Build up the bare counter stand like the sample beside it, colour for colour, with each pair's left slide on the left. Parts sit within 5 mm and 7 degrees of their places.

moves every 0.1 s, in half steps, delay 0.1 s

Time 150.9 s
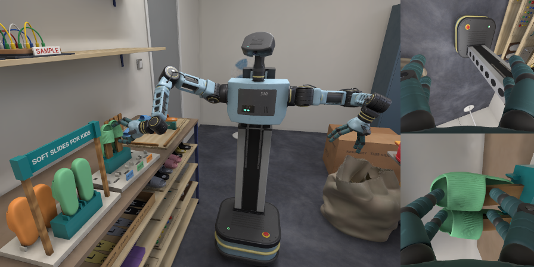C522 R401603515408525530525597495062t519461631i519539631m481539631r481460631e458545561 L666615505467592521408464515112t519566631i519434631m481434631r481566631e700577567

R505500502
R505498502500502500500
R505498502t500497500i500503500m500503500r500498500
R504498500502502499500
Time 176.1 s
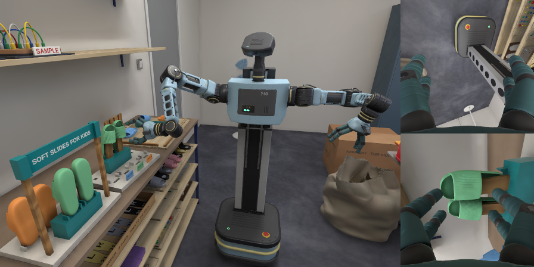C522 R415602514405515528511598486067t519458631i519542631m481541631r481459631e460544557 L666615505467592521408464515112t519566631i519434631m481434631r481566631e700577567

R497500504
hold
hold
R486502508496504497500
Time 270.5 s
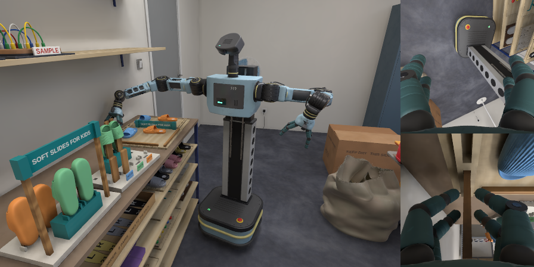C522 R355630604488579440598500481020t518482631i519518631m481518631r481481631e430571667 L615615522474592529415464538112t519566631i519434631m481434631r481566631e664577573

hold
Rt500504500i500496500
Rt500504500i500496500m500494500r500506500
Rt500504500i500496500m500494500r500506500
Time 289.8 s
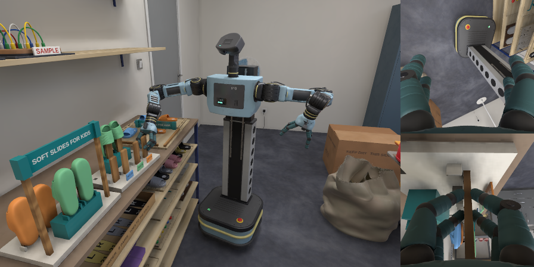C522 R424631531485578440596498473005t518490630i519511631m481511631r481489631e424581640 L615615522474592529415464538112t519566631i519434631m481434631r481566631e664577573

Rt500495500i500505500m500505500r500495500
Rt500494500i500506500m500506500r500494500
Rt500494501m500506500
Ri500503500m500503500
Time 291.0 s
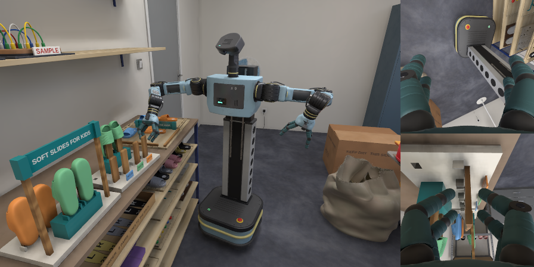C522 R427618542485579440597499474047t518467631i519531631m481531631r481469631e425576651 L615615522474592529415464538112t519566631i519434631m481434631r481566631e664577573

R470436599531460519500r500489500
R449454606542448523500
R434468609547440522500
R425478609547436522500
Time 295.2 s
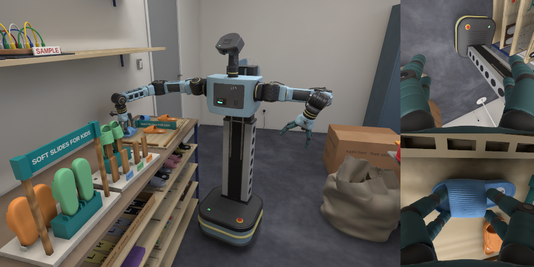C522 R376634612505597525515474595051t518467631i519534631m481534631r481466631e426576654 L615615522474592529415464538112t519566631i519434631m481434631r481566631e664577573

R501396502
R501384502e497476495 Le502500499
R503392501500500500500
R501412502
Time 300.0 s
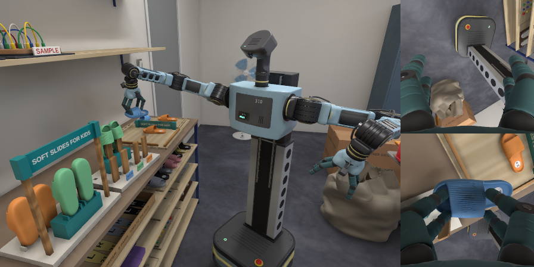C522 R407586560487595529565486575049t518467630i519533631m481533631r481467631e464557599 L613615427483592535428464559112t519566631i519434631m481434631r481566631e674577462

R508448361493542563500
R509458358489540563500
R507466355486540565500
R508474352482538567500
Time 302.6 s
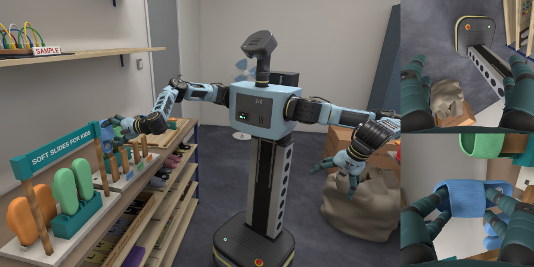C522 R408586472408526529525597492049t518467630i519533631m481533631r481467631e470556530 L613615426483592535428464559112t519566631i519434631m481434631r481566631e674577463

hold
hold
R502522504
R504546503
R507570501
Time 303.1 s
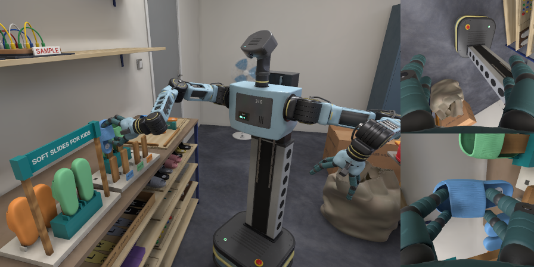C522 R408587472408526529525597492049t518467630i519533631m481533631r481467631e470556530 L613615426483592535428464559112t519566631i519434631m481434631r481566631e674577463

R507582501501500502500
R509588500
R507590501500500504500
R508584502
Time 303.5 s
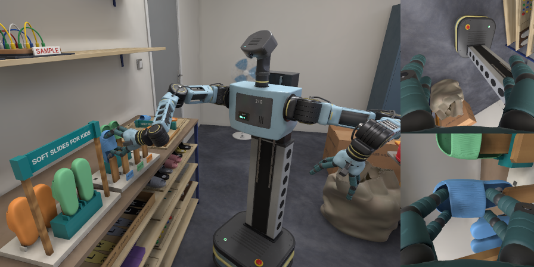C522 R409600472408525529524597493049t518467630i519533631m481533631r481467631e470563528 L613615426483592535428464559112t519566631i519434631m481434631r481566631e674577463

R506576503
R503560505496500500500
R503548505495500498500
R501532506493500499500
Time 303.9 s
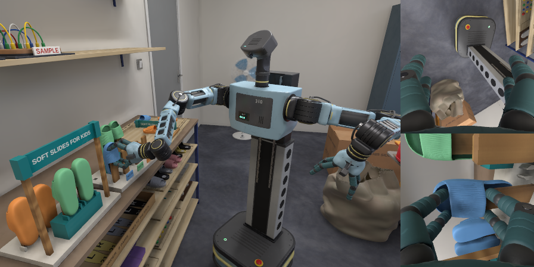C522 R410614472407524529522597492049t518467630i519533631m481533631r481467631e471571526 L613615426483592535428464559112t519566631i519434631m481434631r481566631e674577463

R501520506493500499500
hold
R500504504
hold
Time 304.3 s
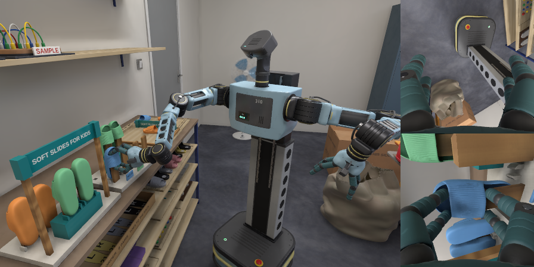C522 R410617472407525528523597489049t518467630i519533631m481533631r481467631e471572526 L613615426483592535428464559112t519566631i519434631m481434631r481566631e674577463

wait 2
R497500504t500501500m500499500
Ri500499500r500501500
Rt500499500i500501500m500501500r500499500
R500500504t500498500i500502500m500502500r500498500
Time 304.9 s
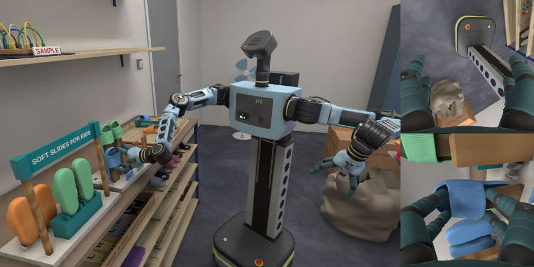C522 R410618472408525528523597488049t518467631i519533631m481533631r481467631e471573526 L613615426483592535428464559112t519566631i519434631m481434631r481566631e674577463

Rt500499500i500501500m500501500r500499500
Rt500497500i500503500m500503500r500497500
Rt500494500i500506500m500506500r500494500
hold
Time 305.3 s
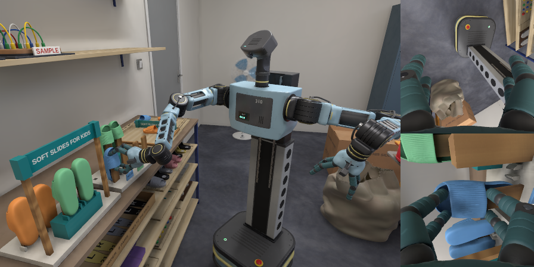C522 R410618472408525528523597489052t518466631i519534631m481534631r481466631e471573526 L613615426483592535428464559112t519566631i519434631m481434631r481566631e674577463

hold
hold
hold
R501500502
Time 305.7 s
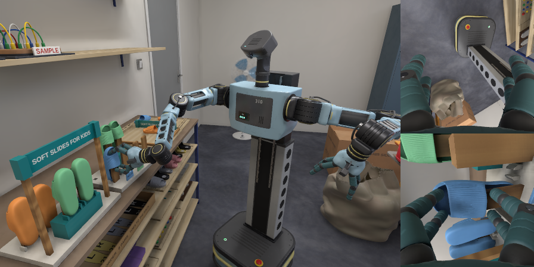C522 R410618472408525528523597488063t518460630i519539631m481540631r481461631e471573526 L613615426483592535428464559112t519566631i519434631m481434631r481566631e674577463

R503500501
R505500502
R507498501t500498500i500502500m500502500r500497500
R507498501
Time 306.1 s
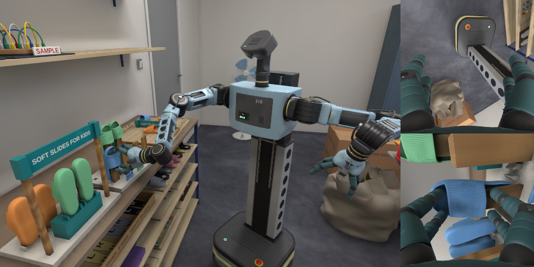C522 R411618472408525528523597489063t518460630i519540631m481540631r481461631e471573526 L613615426483592535428464559112t519566631i519434631m481434631r481566631e674577463

R509498500i500502500
R523498496r500499500
R538494490
R562482484
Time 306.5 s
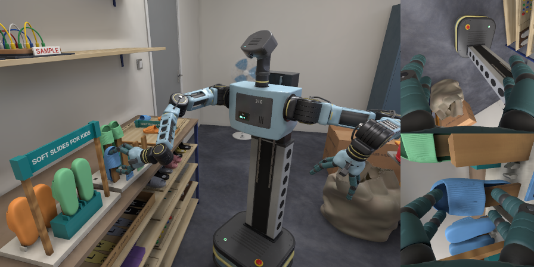C522 R413618471408525528523597488066t518459630i519541631m481541631r481458631e472572525 L613615426483592535428464559112t519566631i519434631m481434631r481566631e674577463

R578468480
R589444479
R593424478e522448479
R594410480e529432477
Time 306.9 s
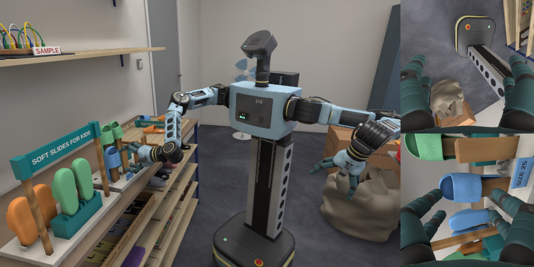C522 R426612468407525528523597488067t518459630i519541631m481541631r481458631e474567523 L613615426483592535428464559112t519566631i519434631m481434631r481566631e674577463

R592404481e536424478
R592402481e544424476
R594402480e556420474
R594402480e570414473
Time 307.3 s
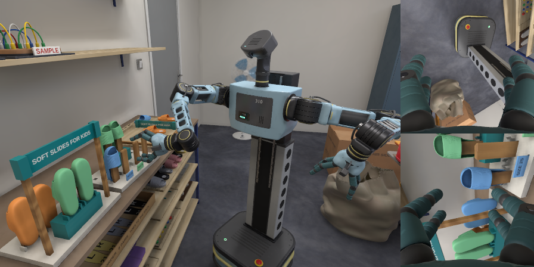C522 R441596464407525528523597488067t518459630i519542631m481541631r481458631e480555519 L613615426483592535428464559112t519566631i519434631m481434631r481566631e674577463

R591404482e578416476
R581414485e569434480
R565430489e556454485
R540456494
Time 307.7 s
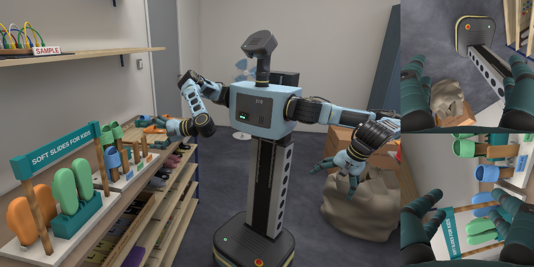C522 R456581460407525528523597489067t518459630i519542631m481541631r481458631e491542516 L613615426483592535428464559112t519566631i519434631m481434631r481566631e674577463

R520478498
hold
hold
hold
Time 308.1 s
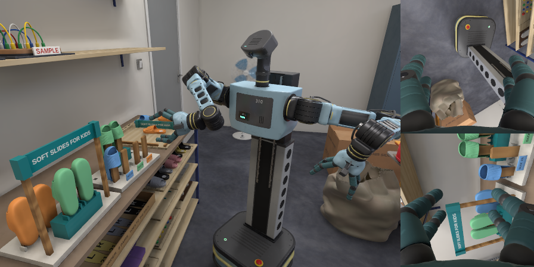C522 R460577460408525529523597489067t518459630i519542631m481541631r481458631e494541516 L613615426483592535428464559112t519566631i519434631m481434631r481566631e674577463

hold
B499497499
B496490494
B492478488
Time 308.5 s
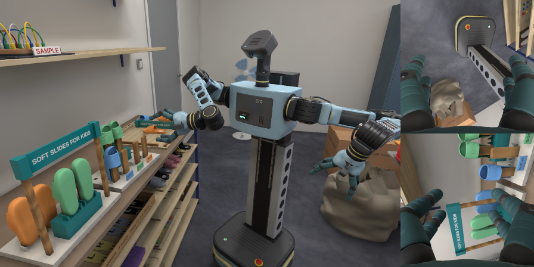C522 R459577461408525529522597489067t518459630i519542631m481541631r481458631e493541518 L612616427483592535428464560112t519566631i519434631m481434631r481566631e673577464

R495498512499500498500 B488467482
B484457477
B481449473
B478443470
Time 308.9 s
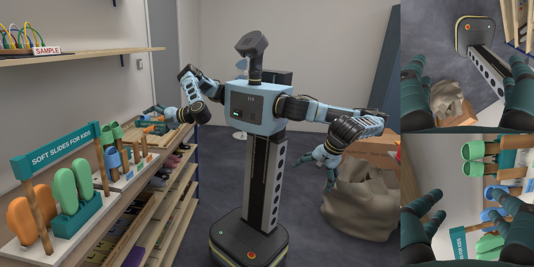C522 R447577482410526534523597487067t518459630i519542631m481541631r481458631e486540533 L599615440485592536432464563112t519566631i519434631m481434631r481566631e664577471

B477440468
B476439466
B477440467
B478443469
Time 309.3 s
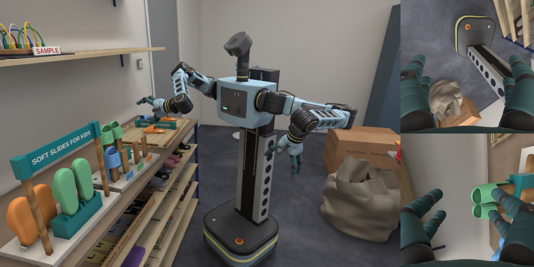C522 R429577525414526544521597485067t518459630i519542631m481541631r481458631e472541575 L575615467489592537439464570112t519566631i519434631m481434631r481566631e641577492

B480448472
B483455475
B487464480
B491475486
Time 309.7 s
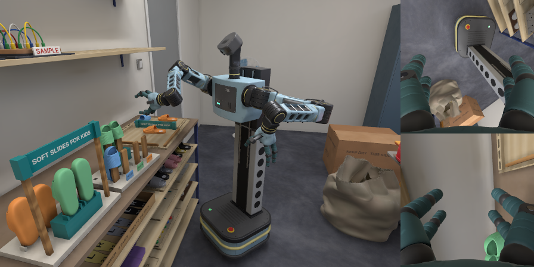C522 R419577556417526550520597483067t518459630i519542631m481541631r481458631e466541601 L561615487492592538444464575112t519566631i519434631m481434631r481566631e628577507

B495487493
hold
hold
hold
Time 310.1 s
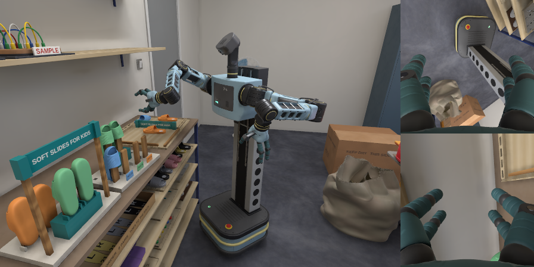C522 R418577560418526551520597483067t518459630i519542631m481541631r481458631e465541606 L559615489492592538445464575112t519566631i519434631m481434631r481566631e627577509

hold
hold
R499498507
hold
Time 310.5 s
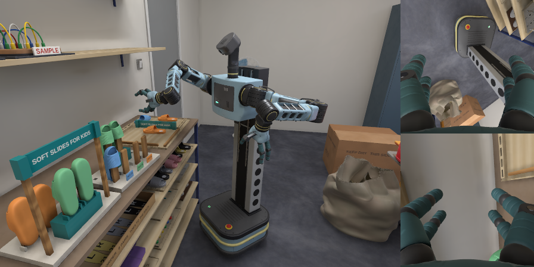C522 R418577561418526551520597483067t518459630i519542631m481541631r481458631e465541606 L558615489492592538445464576112t519566631i519434631m481434631r481566631e627577509

hold
hold
hold
hold
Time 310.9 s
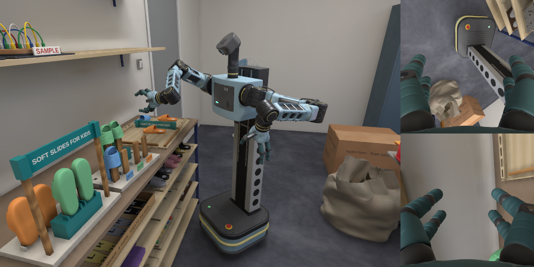C522 R418577560418526551520597483067t518459630i519542631m481541631r481458631e465541606 L559615489492592538445464575112t519566631i519434631m481434631r481566631e627577509

R532492501501496493500e515482499
R566484500503492485500e529458502
R603476517507484467500e540424526
R617470543512476450500e541398558
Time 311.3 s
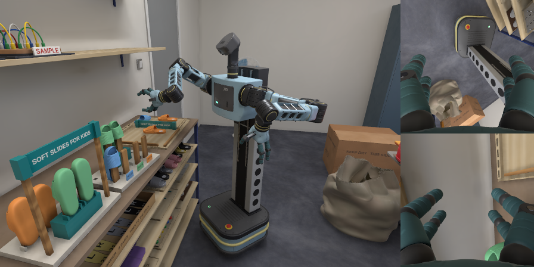C522 R427575560418531548528595486067t518459630i519542631m481541631r481458631e469535607 L558615489492592538445464575112t519566631i519434631m481434631r481566631e627577509

R608472576514466438500e533386601
R586476603515460432500e522392636
R560486627514454431500e495420669
R542492639514450431500e470458695
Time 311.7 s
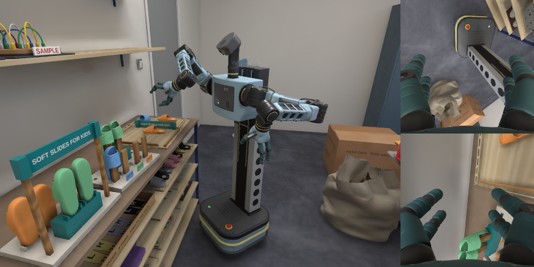C522 R442572574424556534560580503067t518458630i519542631m481541631r481458631e472517627 L559615489492592538445464575112t519566631i519434631m481434631r481566631e627577509

R525498649511446432500e449502715
R510502654508442436500e441550729
R495506658505440443500
R486512661503440448500
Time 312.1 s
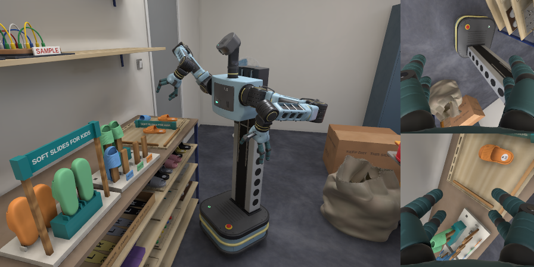C522 R445572595439577517578556527067t518458630i519542631m481541631r481458631e466517655 L559615489492592538445464575112t519566631i519434631m481434631r481566631e626577509

R476516659500442454500
R469522656498444460500
R463526653497446465500
R458532651496450468500
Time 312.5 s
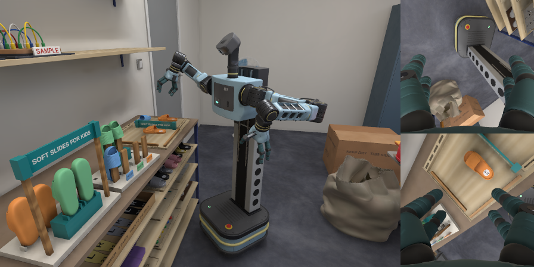C522 R441575620458591499576536553067t518458630i519542631m481541631r481458631e462541691 L559615489492592538445464575112t519566631i519434631m481434631r481566631e627577509

R450536651494454473500
R445540649494456476500e567638559
R440546645494462481500
R437550642494466485500e569568535
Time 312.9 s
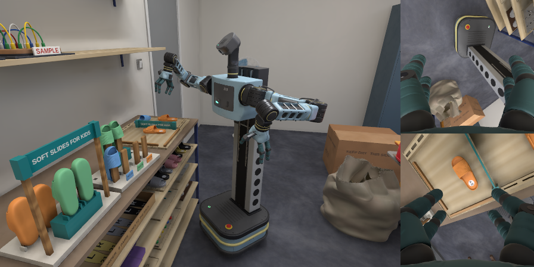C522 R431582646477596484562527573067t518458630i519542631m481541631r481458631e473575708 L558615489492592538445464575112t519566631i519434631m481434631r481566631e627577509

R432554638496472489500e561536528
R426556632497478490500e552512524
R421562626e536502516
R415566620e521500509
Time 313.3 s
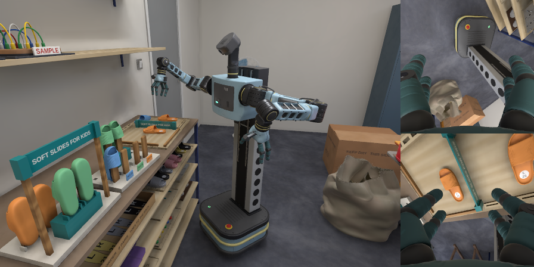C522 R421589665486596478554526580067t518458630i519542631m481541631r481458631e481579712 L559615490492592538445464575112t519566631i519434631m481434631r481566631e626577509

R413574612e504496503
R409578605e488496495
R405586593e475484491
R401590582e462476484
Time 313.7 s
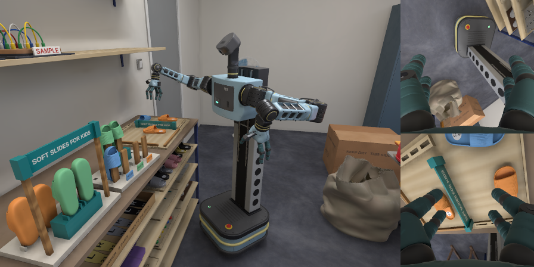C522 R404603684487596477553526581067t518458630i519542631m481541631r481458631e481578712 L558615490492592538445464575112t519566631i519434631m481434631r481566631e626577509

R399596569e451470477
R401598557
R425594541
R451582527
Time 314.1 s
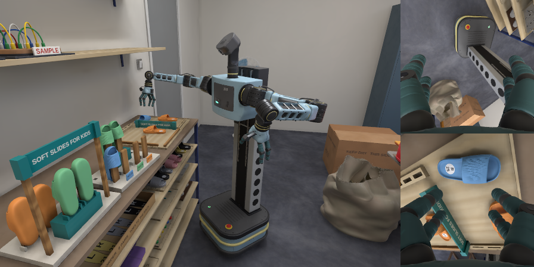C522 R390617693488597477553526581067t518458630i519542631m481541631r481458631e474574709 L558615490492592538445464576112t519566631i519434631m481434631r481566631e626577509

R478554514
R492528507502500504500
hold
hold
